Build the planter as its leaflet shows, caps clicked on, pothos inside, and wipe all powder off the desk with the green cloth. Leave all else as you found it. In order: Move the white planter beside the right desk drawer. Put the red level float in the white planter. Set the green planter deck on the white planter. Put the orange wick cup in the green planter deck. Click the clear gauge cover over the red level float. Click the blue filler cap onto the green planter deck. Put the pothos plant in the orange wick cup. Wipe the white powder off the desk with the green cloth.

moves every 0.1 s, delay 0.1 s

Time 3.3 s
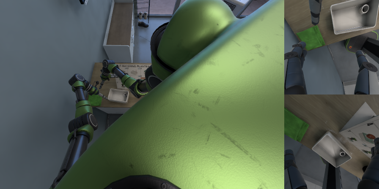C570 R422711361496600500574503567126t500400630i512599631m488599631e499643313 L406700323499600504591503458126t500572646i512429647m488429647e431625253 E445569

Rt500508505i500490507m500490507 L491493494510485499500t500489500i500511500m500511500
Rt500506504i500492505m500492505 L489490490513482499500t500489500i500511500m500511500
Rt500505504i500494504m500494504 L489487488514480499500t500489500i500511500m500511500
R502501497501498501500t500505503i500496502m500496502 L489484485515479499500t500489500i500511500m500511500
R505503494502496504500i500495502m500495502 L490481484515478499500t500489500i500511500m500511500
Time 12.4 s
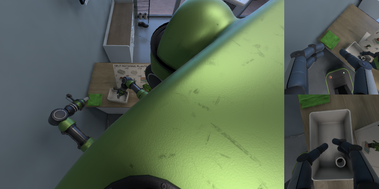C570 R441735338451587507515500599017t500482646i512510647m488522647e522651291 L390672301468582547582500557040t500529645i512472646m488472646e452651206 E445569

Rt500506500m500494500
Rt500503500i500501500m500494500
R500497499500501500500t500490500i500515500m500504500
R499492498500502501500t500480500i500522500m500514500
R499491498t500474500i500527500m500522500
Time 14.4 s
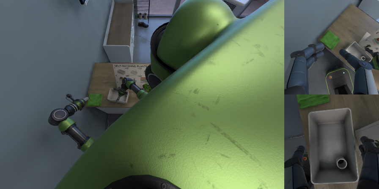C570 R440738338451587508517500599126t500420642i512579644m488579644e521651292 L390672301468582547582500557040t500529645i512472646m488472646e452651206 E445569

R501516499
R501510499
hold
hold
hold
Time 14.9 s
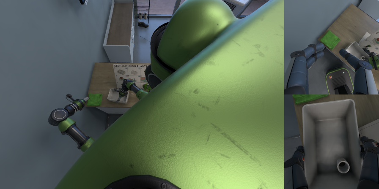C570 R440744338451587508518500598126t500419642i512579644m488579644e519651294 L390672301468582547582500557040t500529645i512472646m488472646e452651206 E445569

Rt500499500i500498501
Ri500493503
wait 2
R500499499i500494500
Rt500509504i500496502m500496502
Rt500520508i500489504m500487505
Rt500529509i500480506m500479507
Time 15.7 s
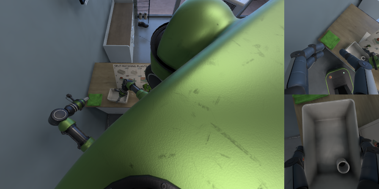C570 R440744338451587508517500598126t500420643i512572647m488579644e519651294 L390672301468582547582500557040t500529645i512472646m488472646e452651206 E445569

Rt500530508i500475506m500478507
hold
Rt500527507i500475505
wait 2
R500494500
R500488500
R500482500
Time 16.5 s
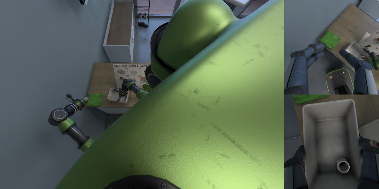C570 R440743338451587508518501598126t500423644i512571647m488575645e519651294 L390672301468582547582500557040t500529645i512472646m488472646e452651206 E445569

R500480500
R500481499
R502482498
R502486499
hold
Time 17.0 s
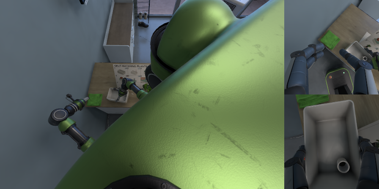C570 R440737338451587508517500598126t500424644i512570647m488573646e521651291 L390672301468582547582500557040t500529645i512472646m488472646e453651206 E445569

Rt500525507i500476505m500483505
hold
hold
R500488499
R500476500500501500500
R498458502499505500500
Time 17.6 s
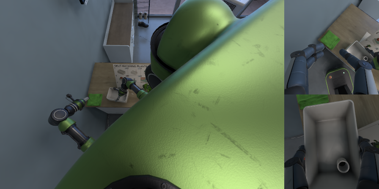C570 R440736338451587508518500598126t500424644i512569648m488573646e522651291 L390672301468582547582500557040t500529645i512472646m488472646e453651205 E445569

R496444504498509501500
R494434505497512501500
R494429505498513501500
R494427505499514501500
R495426504500514501500
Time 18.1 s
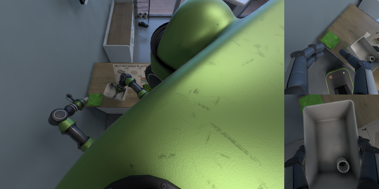C570 R438716340452587512528503596126t500424644i512569648m488573646e526652286 L390672301468582547582500557040t500529645i512472646m488472646e453651206 E445569

R495426504500514501500
R496426503500514500500i500475505m500485505
R496428503501514500500
R496430503501513500500
R497439502502511500500
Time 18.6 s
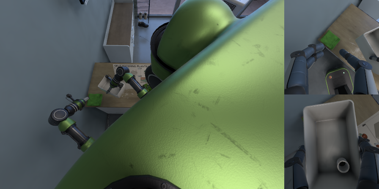C570 R436688342455587521546503588126t500424644i512569648m488573646e528652284 L390672301468582547582500557040t500529645i512472646m488472646e453651206 E445569

R498450501502509500500
R499465500502507499500
R500476500
R500485499
R501491499501501500500
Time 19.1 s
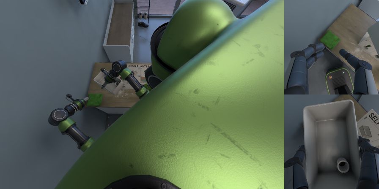C570 R435671343459587528557501582126t500424644i512569648m488573646e527652286 L390672301468582547582500557040t500529645i512472646m488472646e453651206 E445569

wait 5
R501497498
Rt500524506i500474505
hold
hold
B498499497
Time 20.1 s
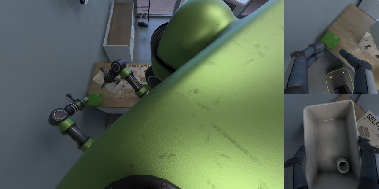C570 R435669343460587529558500581126t500424644i512569648m488573646e526652286 L390672301468582547582500557040t500529645i512472646m488472646e453651206 E445569

B493494487
R502497498 B484488472
B476482456
B468477443
B462473433
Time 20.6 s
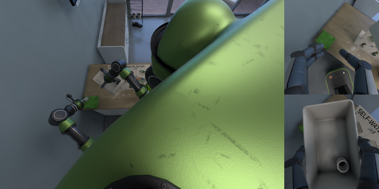C570 R437669343460587529558499581126t500424644i512569648m488572646e530652286 L392673301468582548582499557040t500529645i512472646m488472646e456651206 E445569

B458471427
B456470423
B456471423
Ri500474505m500486504 B458472427
B463475434
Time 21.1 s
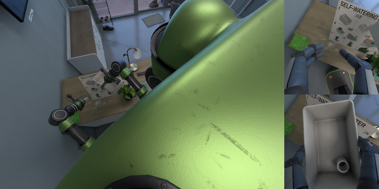C570 R435669343459587529558500581126t500424644i512569648m488572646e530652284 L390672300468582547582500557040t500529645i512472646m488472646e454651206 E445569

B469478444
B476483456
B484488471
B493494486
B499494490
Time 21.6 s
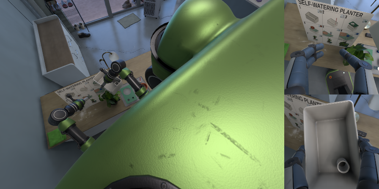C570 R434669343459587529558500582126t500424644i512569648m488572646e525652285 L389672300467582547582500557040t500529645i512472646m488472646e451651206 E445569

Rt500524507i500472505 B500488482
B499477466
B498468452
B497459440
B496453431
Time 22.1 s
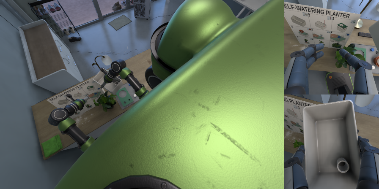C570 R436669344460587529558499582126t500423644i512568648m488571646e529652288 L391672302468582548582499557040t500529645i512472646m488472646e456651208 E445569

Ri500473505m500488504 B495449425
B495448422
B495449423
B495452427
B496457435
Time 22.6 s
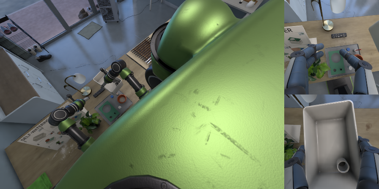C570 R435669343460587529558500581126t500424644i512569648m488572646e527652285 L390672300468582547582500557040t500529645i512472646m488472646e453651204 E445569

B497464444
B498472457
B499481471
B500491487
hold
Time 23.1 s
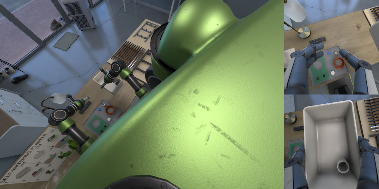C570 R434669342459587529558500582126t500424644i512569648m488572646e525652284 L389672300467582547582500557040t500529645i512472646m488472646e451651204 E445569

hold
hold
hold
hold
hold
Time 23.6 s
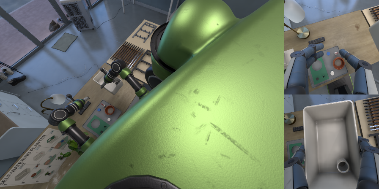C570 R435669344460587529558500582126t500424644i512569648m488572646e527652287 L390672301468582548582499557040t500529645i512472646m488472646e453651207 E445569

hold
hold
hold
E501500
E514499
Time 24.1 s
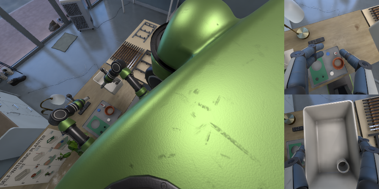C570 R435669343460587529558500581126t500424644i512569648m488572646e526652286 L390672301468582547582500557040t500529645i512472646m488472646e453651205 E445569

E539496
E573492
E606488
E633485
Ri500471505m500488504 E648484
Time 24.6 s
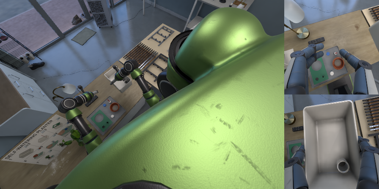C569 R462670356467587537575500566126t500424644i512569648m488572646e537652279 L408672325479582554593500536040t500529645i512472646m488472646e447651218 E459568

E652484
E642485
E620487
E587490
E551494
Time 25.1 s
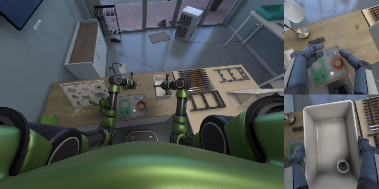C564 R555671351501587550600500498126t500424644i512569648m488572646e559653243 L495674364521582553593500464040t500529645i512472646m488472646e451652258 E501563

hold
hold
hold
hold
hold
hold
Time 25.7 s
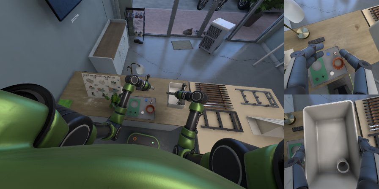C563 R575671339510587549598500480126t500424644i512569648m488572646e560654232 L518674363530582549585500448040t500529645i512472646m488472646e457653267 E511562

R499498498 L499500499
R499502498e500506501 L499505499e500505501
R499510498e501514501 L499512499e500513501
R499520498e500522501 L499522498e500522501
R499528498e500527500 L499530498e500527500
R499532498e500529499 L500534499e500529499
R499529498e500529500 L500532499e500529500
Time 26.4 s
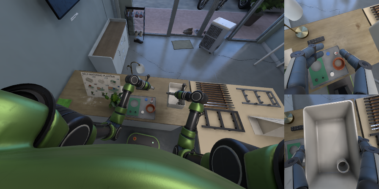C563 R575672339510587549598500480126t500424644i512569648m488572646e560654232 L518675363530582549585500448040t500529645i512472646m488472646e457653267 E511562

R499527498t500524507i500470505m500489503e500529501 L500529499e500529501
R500526499e501529502 L499528498e500529501
R500525499e501529502 L499528498e500529501
R500524499e501529502 L499527499e500529501
R499519498e501529504 L499522499e501528503
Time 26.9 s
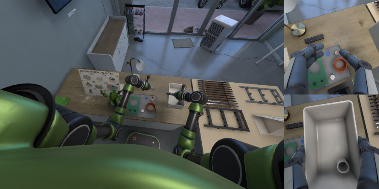C563 R575673339510587549598500480126t500423644i512569648m488571646e560655232 L518676363530582549585500448040t500529645i512472646m488472646e457654267 E511562

R499512498e501521503 L499514499e501521503
hold
hold
hold
hold
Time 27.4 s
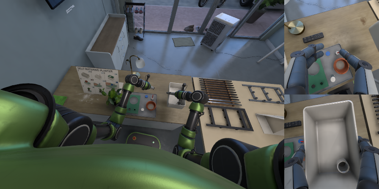C563 R575671339510587549598500480126t500423644i512569648m488571646e560654232 L518674363530582549585500448040t500529645i512472646m488472646e457653267 E511562

R498508499501499501500
R496520500
R494538501502498502500
R492551501
R490562501502498502500
R490567501
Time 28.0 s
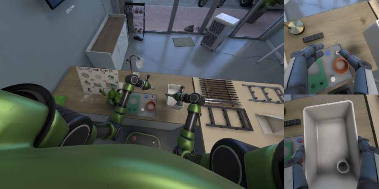C563 R574681340508586550598502482126t500423644i512569648m488571646e559654230 L518674363530582549585500448040t500529645i512472646m488472646e457653267 E511562

R490568501
R491567500
R493558499
R495547498
R498534498
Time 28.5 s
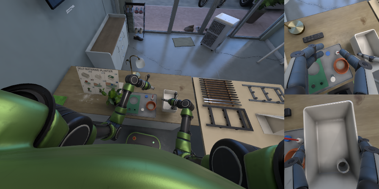C563 R571708341506586551599503483126t500423644i512569648m488571646e559654228 L518674363530582549585500448040t500529645i512472646m488472646e457653267 E511562

R499525498
R499517498
R499511498
R499505498
hold
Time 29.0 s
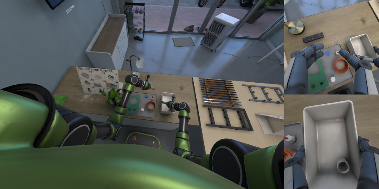C563 R570720341506586551599503483126t500423644i512569648m488571646e559654229 L518674363530582549585500448040t500529645i512472646m488472646e457653267 E511562

R500498499
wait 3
Ri500469505m500491503
hold
R500498499
hold
hold
R500500500t500518506i500477505m500493503
Rt500506502i500492502m500498501
R500499499t500499500i500501500m500501500
Rt500498500i500502500m500501500
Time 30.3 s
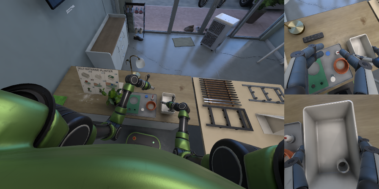C563 R570721341506586551599503483126t500423644i512569648m488572646e559654229 L518674363530582549585500448040t500529645i512472646m488472646e457653267 E511562

R500499499t500498499i500503499m500502500
Rt500497499i500504499m500503500
Rt500495497i500509495m500508496
Rt500497498i500507496
Rt500500499i500505497m500504498
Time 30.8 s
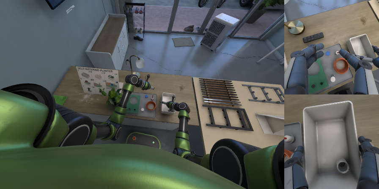C563 R571721341506586551599503483126t500416641i512577645m488579644e559654229 L518674363530582549585500448040t500529645i512472646m488472646e457653267 E511562

Rt500502501m500501500 L500499499
R500499499i500502499
R500494499
R500487499m500499500
R499479499
R499475499
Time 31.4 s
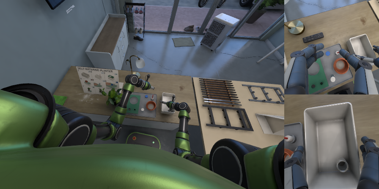C563 R571719341506586551599503483126t500418641i512580643m488581643e559654229 L518674363530582549585500448040t500529645i512472646m488472646e457653267 E511562

R499480499
hold
R500495499
hold
hold
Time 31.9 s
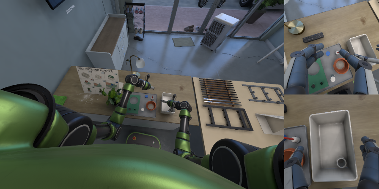C563 R571713341506586551599503483126t500418641i512581643m488581643e559654228 L518674363530582549585500448040t500529645i512472646m488472646e457653267 E511562

hold
R500490500i500499500 L501504499502502498500
R502481503t500507503i500494502m500495502 L503511498505503496500
R509470512501500499500t500503502i500497502m500498502 L505521497509506492500
R517464522503501498500t500505502i500497501m500496501 L507528495512507489500
R525462531504501497500t500515505i500489504m500489504 L510533494515508487500
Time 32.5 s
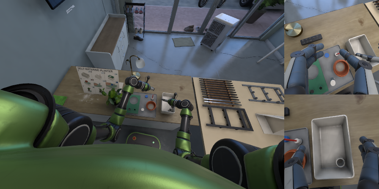C563 R572707343506586551599503483126t500422643i512577644m488578644e559654229 L519678363536577552583498445040t500529645i512472646m488472646e456653265 E511562

R529463535504502497500t500501501i500500501m500498501 L513535494516508486500
R528468532504501497500t500498500i500501501m500500501 L515536493517507485500
R524474526503501498500t500493498i500505499m500504499 L515535492518507485500
R517482518 L513531491518506485500
R511487511502501499500t500498499 L512527491518507485500
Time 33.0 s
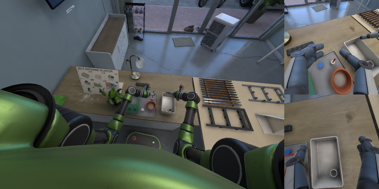C563 R582694355510583555598500482126t500424645i512576646m488575646e563653240 L525691361555556562576496436040t500529645i512472646m488472646e453654257 E511562

R506492506 L510521492518507485500
L509516493518507485500
L506511494518506485500
L505509495517505486500
L502511497515503488500
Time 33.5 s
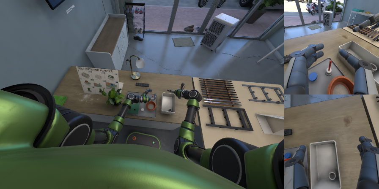C563 R585692358511582556598500481126t500422644i512577646m488576645e564653243 L530698359569528566570498428040t500529645i512472646m488472646e453654257 E511562

L500516498511502491500
L499517498507501494500
L499515499
hold
L500504499
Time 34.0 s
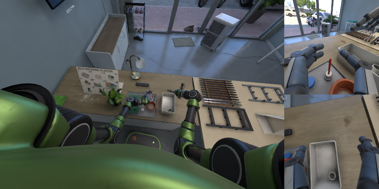C563 R584692358511582557598500481126t500422644i512577646m488576645e564653243 L530704358573512567568500427040t500529645i512472646m488472646e455653262 E511562

hold
hold
hold
L500507499t500495500i500505500m500505500
L500515499
L500523499t500495500
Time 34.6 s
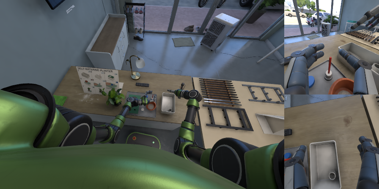C563 R584692358511582557598500481126t500422644i512577646m488576645e564653243 L530705358573512567568500426035t500527645i512474646m488474646e455653263 E511562

L500525499500499501500t500495500i500505500m500505500
L500521500t500495500
L500517499t500499500i500501500m500501500
L500509499500500500500t500493498i500505499m500505499
Lt500499500i500502500m500502500
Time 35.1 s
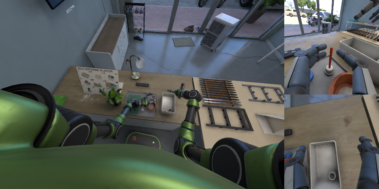C563 R584692358511582557598500481126t500422644i512577646m488576645e564653243 L530714358572512568568500427024t500521645i512479646m488479646e457652269 E511562

L499501499t500494498i500505499m500505499
Lt500502501i500499501m500499501
Li500499501m500499501
hold
Lt500496501i500505500m500505500
hold
Lt500495500i500506500m500506500
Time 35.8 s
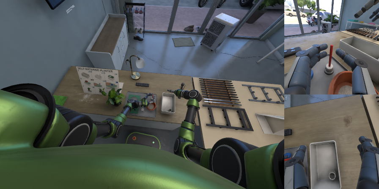C563 R584692358511582557598500481126t500422644i512577646m488576645e564653243 L530715358573512568568500427019t500518646i512482647m488482647e457652270 E511562

Lt500494500i500505500m500505500
Lt500494500i500505500m500505500
Lt500494500i500506500m500506500
Lt500499500i500506500m500506500
Lt500497499i500502499m500502499
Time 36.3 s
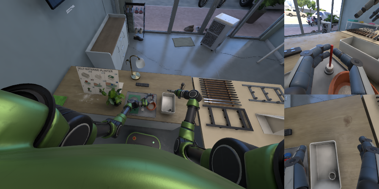C563 R584692358511582557598500481126t500422644i512577646m488576645e564653243 L530715358573512568568500427004t500511646i512490647m488489647e457652270 E511562

Lt500495497i500502498m500502498
hold
L500496499
L500490499m500503499
L500485499
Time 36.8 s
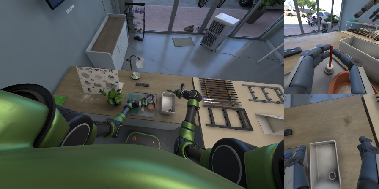C563 R584692358511582557598500481126t500422644i512577646m488576645e564653243 L530715358573512568568500427003t500510645i512490647m488489647e457652270 E511562

L500481499
L499482499
L500484500
L499489499
L500494499
